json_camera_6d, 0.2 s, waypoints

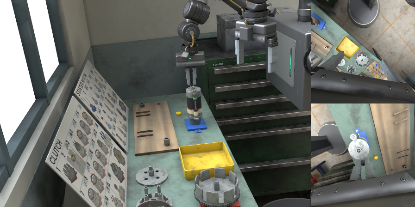R 146 -88 1493, 10 92 39, -99 7 7, 12. L 285 -114 1051, 10 92 39, 52 28 -80, 110. Base. Camera 1490, -10 -92 -39
{"right": {"position": [0.146, -0.088, 1.493], "rotation": [-0.038, 0.392, -0.919, -0.995, 0.074, 0.073], "gripper": 0.012}, "left": {"position": [0.285, -0.114, 1.051], "rotation": [0.845, -0.285, 0.451, 0.524, 0.282, -0.804], "gripper": 0.110}, "base": [0.000, 0.000, 0.000]}

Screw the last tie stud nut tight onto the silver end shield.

{"right": {"position": [0.147, -0.087, 1.493], "rotation": [-0.563, 0.374, -0.737, -0.820, -0.142, 0.554], "gripper": 0.001}, "left": {"position": [0.285, -0.114, 1.051], "rotation": [0.847, -0.282, 0.451, 0.522, 0.280, -0.805], "gripper": 0.110}, "base": [0.000, 0.000, 0.000]}
